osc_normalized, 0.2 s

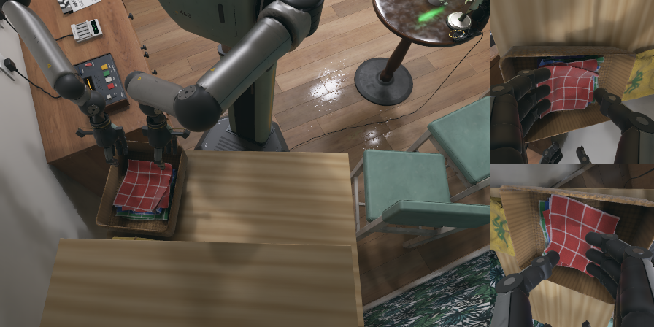R 493 -209 937, 30 17 -94, -81 -46 -35, 33, tips 0 -26 144, 23 25 147, 0 25 146, -23 25 146. L 426 -50 954, 31 10 -94, 89 31 33, 55, tips 0 37 145, 23 -35 147, 0 -36 147, -23 -36 146. Base. Camera 702 418 2008, -33 -19 -93, -44 90 -3

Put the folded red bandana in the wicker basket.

[0.034, 0.045, 0.002, 0.013, -0.024, 0.145, 0.47, 0.000, -0.022, -0.002, 0.000, 0.000, 0.000, 0.000, 0.000, 0.000, 0.000, 0.000, 0.000, -0.029, 0.092, 0.058, 0.012, -0.010, -0.005, 0.11, 0.000, 0.000, 0.000, 0.000, 0.000, 0.000, 0.000, 0.000, 0.000, 0.000, 0.000, 0.000, 0.000, 0.000, 0.000]
